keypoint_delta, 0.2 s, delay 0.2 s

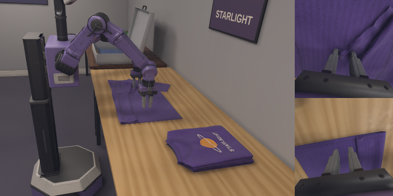R 33 591 1173, 0 100 0, -96 0 -28, 25. L -41 677 1669, 0 100 0, -96 0 -28, 31. Base. Camera 1494, 3 42 91, 100 -6 0

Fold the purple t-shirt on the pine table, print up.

R500500500 L496500499504500501495500499 B500500500
